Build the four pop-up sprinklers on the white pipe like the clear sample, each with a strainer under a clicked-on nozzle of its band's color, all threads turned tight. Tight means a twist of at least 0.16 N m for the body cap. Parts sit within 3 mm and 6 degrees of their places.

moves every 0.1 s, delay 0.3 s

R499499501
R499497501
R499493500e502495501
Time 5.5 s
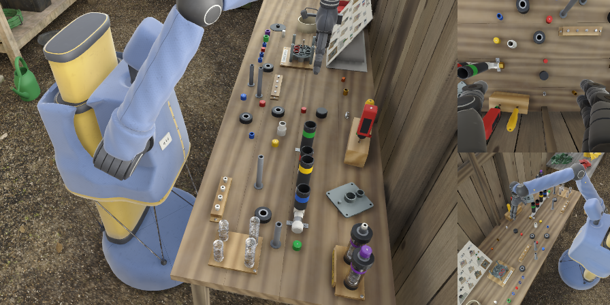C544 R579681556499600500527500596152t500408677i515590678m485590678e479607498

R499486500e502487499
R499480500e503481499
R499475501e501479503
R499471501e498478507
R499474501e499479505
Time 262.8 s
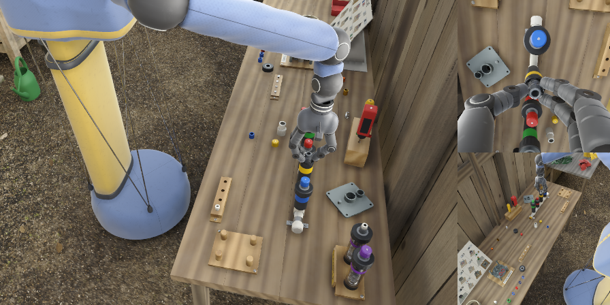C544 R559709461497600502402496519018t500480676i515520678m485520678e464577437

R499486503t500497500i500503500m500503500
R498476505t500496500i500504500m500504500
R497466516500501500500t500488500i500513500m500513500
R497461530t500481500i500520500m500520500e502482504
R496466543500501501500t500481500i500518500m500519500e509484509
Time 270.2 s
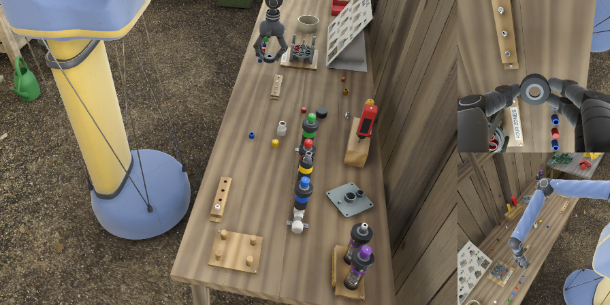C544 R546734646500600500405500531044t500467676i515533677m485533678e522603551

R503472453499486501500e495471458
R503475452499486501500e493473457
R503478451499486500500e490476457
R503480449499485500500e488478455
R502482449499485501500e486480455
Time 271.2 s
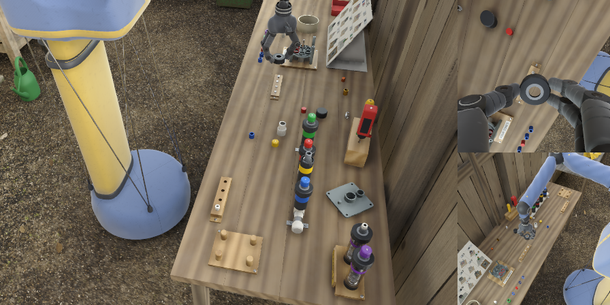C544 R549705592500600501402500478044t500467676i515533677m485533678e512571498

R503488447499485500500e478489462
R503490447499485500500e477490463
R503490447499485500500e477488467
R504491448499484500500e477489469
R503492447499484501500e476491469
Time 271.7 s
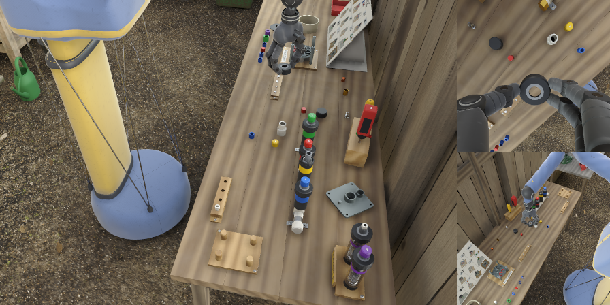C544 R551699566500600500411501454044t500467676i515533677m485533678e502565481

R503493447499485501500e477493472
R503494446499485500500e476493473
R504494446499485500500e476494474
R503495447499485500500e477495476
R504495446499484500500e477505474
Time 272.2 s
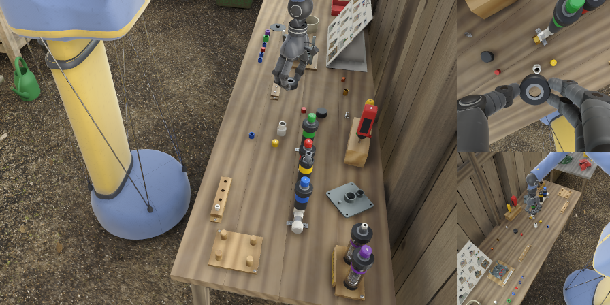C544 R553695533500600500431500428044t500467676i515533677m485533678e486558461

R503497446499484500500e476514472
R503499446499485500500e478511476
R503499446499485500500e480512479
R504499447499484500500e480516479
R503503446499484500500e482511483
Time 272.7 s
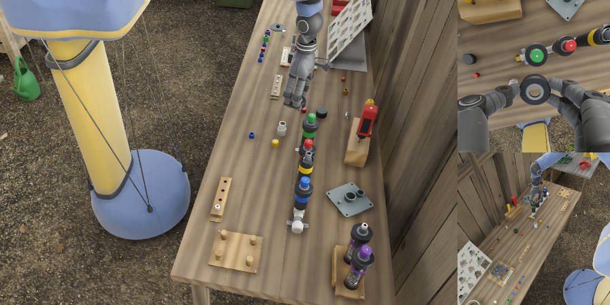C544 R555694503500600500454500411043t500467676i515533677m485533678e473559447

R503504447499485500500
R503506451499486500500
R502506459499488499500
R501506470499491499500e493514492
R501505479499494499500e497519494
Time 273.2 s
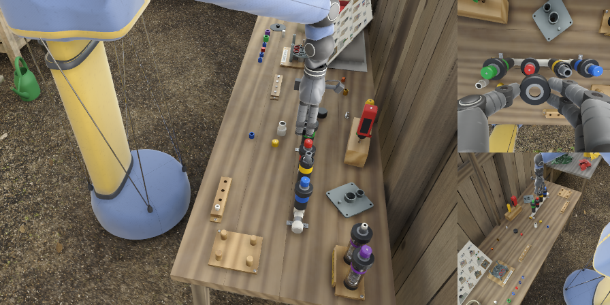C544 R557696474499600500481500402043t500467676i515533677m485533678e464563439

R500504489499496500500
hold
hold
R499498502
hold
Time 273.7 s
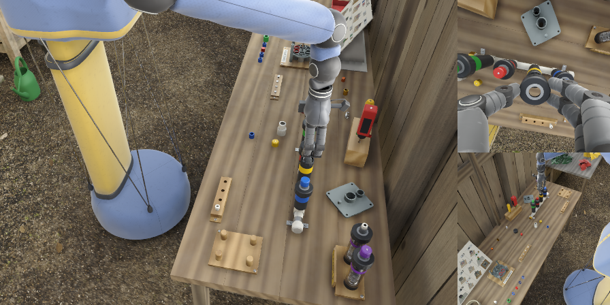C544 R558699461500600500495500400043t500467676i515533677m485533678e461568436

hold
hold
R499498502
hold
hold
R499498502
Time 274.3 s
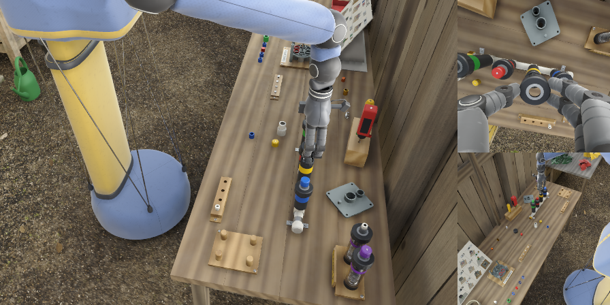C544 R558699461500600500495500400043t500467676i515533677m485533678e461568436

hold
R499499502501500500500
R499501502
R498503502502500500500
R498507502
R499511501
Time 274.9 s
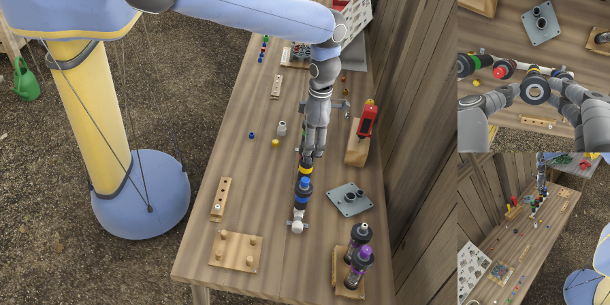C544 R558699461500600500495500400043t500467676i515533677m485533678e461568436

R500515501
R500517501
R499514501
R498509501
R499503502500500499500
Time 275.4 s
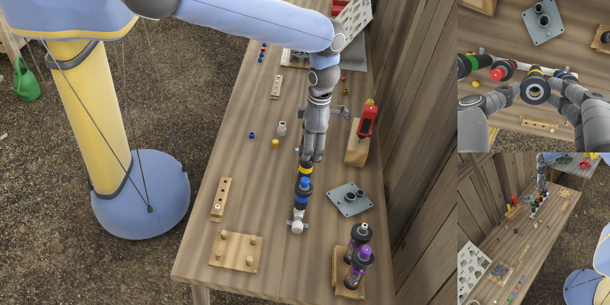C544 R558706461500600502495502400043t500467676i515533677m485533678e463572437

R498501502
hold
hold
R498501502500511500500t500519494i500484496m500484496
R498501502500523500500t500517496i500486497m500486497
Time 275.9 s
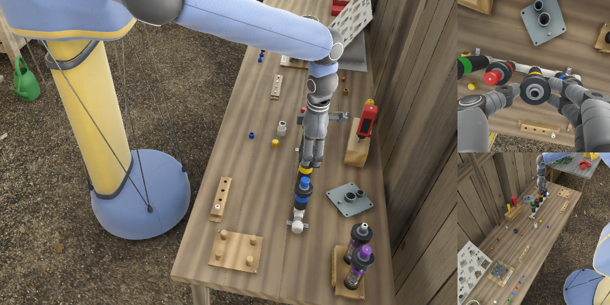C544 R558709461500600502494502400043t500467676i515533677m485533678e463574436

R498501501501531500500t500515496i500488497m500488497
R498501501501537500500t500513497i500489498m500489498e500511499
R498501502501543500500t500513497i500490498m500490498
R498501502500547500500t500512497i500491498m500491498
R497501502500549500500t500511497
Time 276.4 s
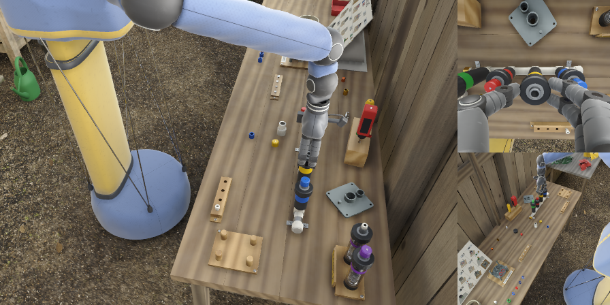C544 R559710461501600502461502408044t500466676i515533677m485533677e461577435

R497501502501549500500
R497501502501549500500m500492498e499513499
R497501502501549500500t500511498m500492499
R498501502500550500500i500493499m500493499
R498501502500550500500
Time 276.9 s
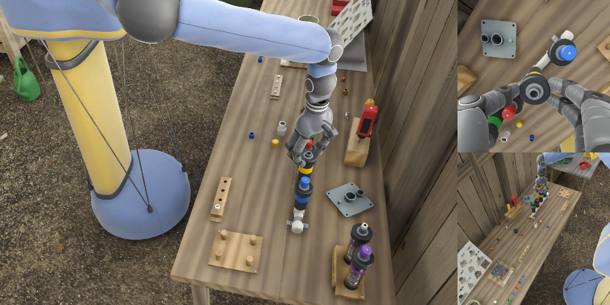C544 R559710461502600501407502462045t500466676i515533677m485533677e459582433

R498501502501550500500e502511500
R498501502501550500500
R498501502500549500500
R498501502500549500500
R498501502501549500500
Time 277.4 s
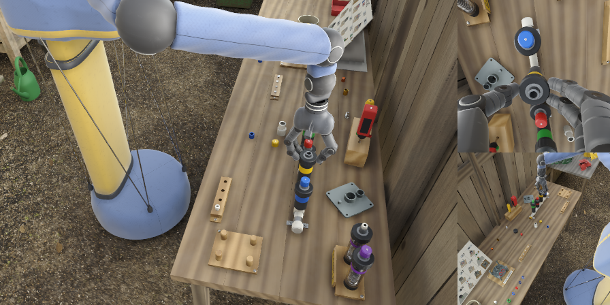C544 R558710461502600499418502558045t500465677i515533677m485532678e458588433

R498501502501549500500e502509502
R498501502501549500500
R498501502501550500500
R498501502501550500500
R498501502501550501500
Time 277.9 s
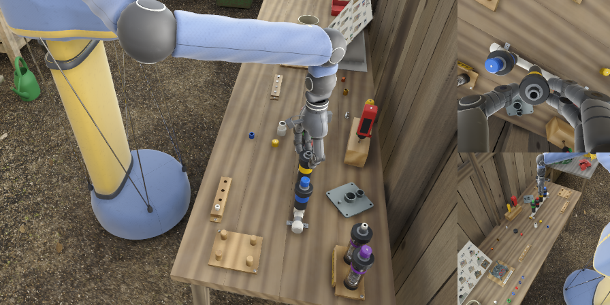C544 R558710461501600498495502600045t500465677i515532677m485532678e458593433

R498501503501550501500e503509503
R498501503500549500500
R498501502500549500500
R498501502501550500500
R498501502501550500500e499511501
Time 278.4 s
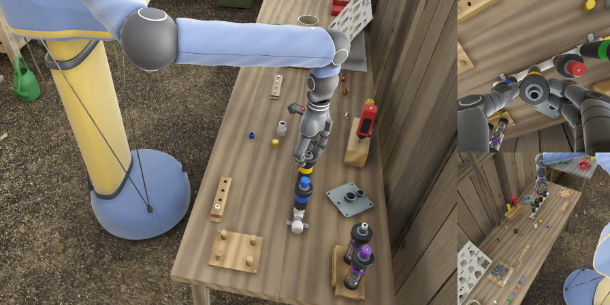C544 R558710461499600499570502572045t500465677i515533678m485533678e459597433

R498501502501549500500
R498501502500550500500
R498501502500549500500e498508500
R499502502500550499500
R499501502500540500500
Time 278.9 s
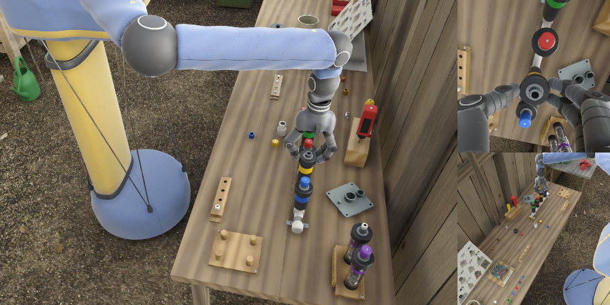C544 R558710461498600501598502481045t500466676i515533678m485533678e458602433

R498501501501521500500
hold
R498501501500501500500
hold
R498501502499500500500t500505499i500495499m500495499
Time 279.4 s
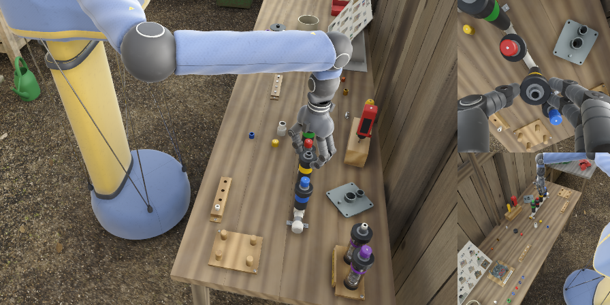C544 R558710461499600502568502426045t500467676i515534678m485534678e457604433

R498499502498499499500t500501500i500499500m500499500e500496500
R498499501498495498500t500499500i500501500m500501500e500494499
R498499501499490499500t500497500i500502500m500502500
R498499501500484500500t500497500i500503500m500503500
R499498501500478500500
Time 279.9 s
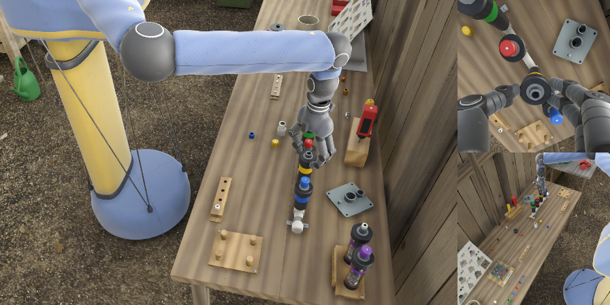C544 R558710461500600500568501427046t500466677i515535678m485535678e456602433

R499498501500470500500m500502500
R499498501499460500500t500498500m500501500e502493501
R499498501499453500500m500499500
R499497501500451500500m500499500
R499498501500450500500e502494501
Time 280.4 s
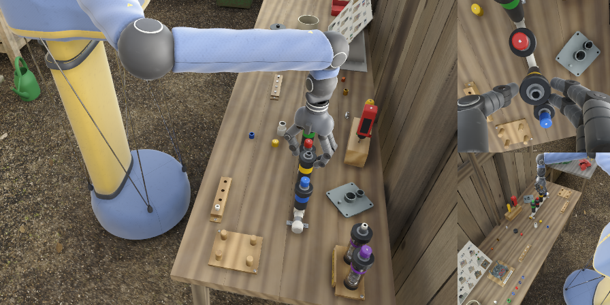C544 R558710461500600500592500461053t500463677i515538678m485538678e456600432

R500498501499450500500
R499498501499450500500
R499499501500450500500e505494502
R499498501500451500500
R500497501499451500500
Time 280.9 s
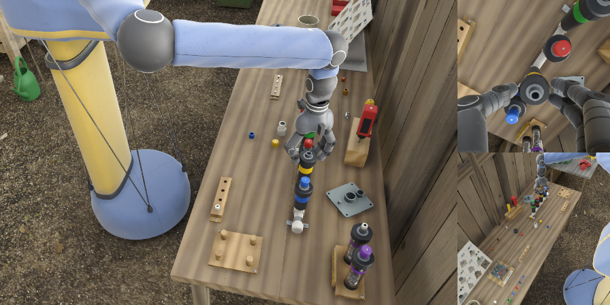C544 R558710461500600500587500550054t500461677i515538678m485537678e457596432

R499498502499450500500e505492503
R499498502499450500500
R499498501499451500500
R500498501500451500500e506492503
R500498501500450500500
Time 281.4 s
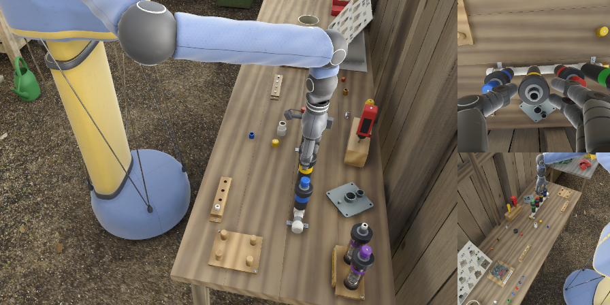C544 R558710461500600500513500599054t500461677i515538678m485537678e458591433

R500498501499450500500
R499498502499450500500
R499498502500450500500e504491502
R499498502500451500500
R499498502499451500500
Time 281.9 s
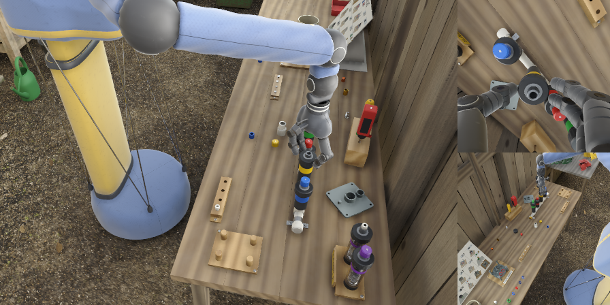C544 R558710461500600500429500570054t500461677i515538678m485537678e460586434

R499498502499451499500e505491504
R499498502500451500500
R499498502500450500500
R499499501499451500500
R498498501499450500500e507489506
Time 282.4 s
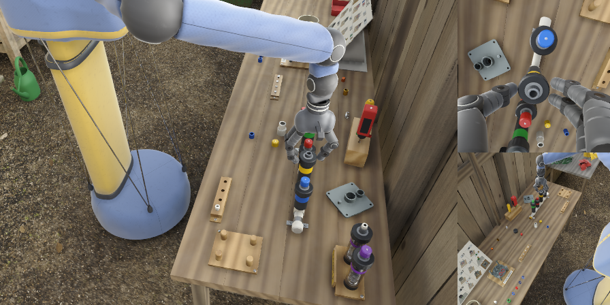C544 R558710461500600500401500485054t500461677i515538678m485537678e462580435

R499497502500450500500
R499498502500450500500
R499498501499451500500
R498498501499452500500e506489506
R498498501500467500500
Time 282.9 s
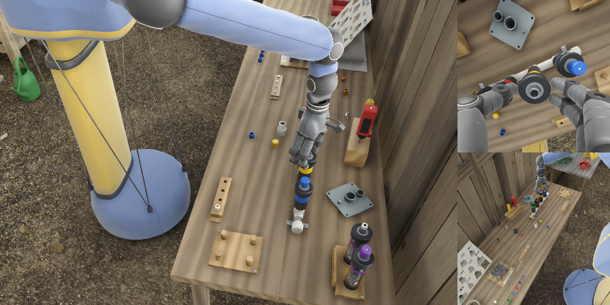C544 R558710461500600500452500412054t500461677i515538678m485537678e464574437

R499498501500486500500
hold
hold
R499498501500502500500t500503500i500497500m500497500
R499498502500506500500t500505500i500495500m500495500
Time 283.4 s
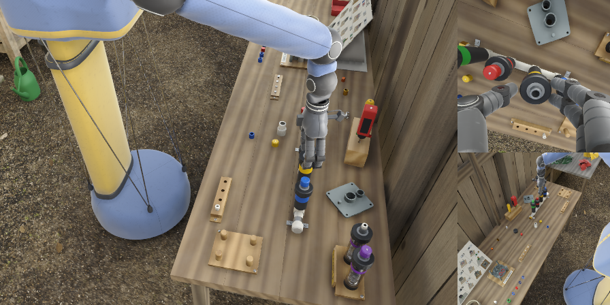C544 R558710461500600500508500400054t500461677i515538678m485537678e465570439

R499498502500519500500t500505500i500495500m500495500
R499499501500533500500t500505500i500499500m500499500
R499499501500544499500t500502500i500498500m500498500e497514496
R499499501500549499500t500505499i500495499m500495499
R499499501501551500500t500509497i500492498m500492498
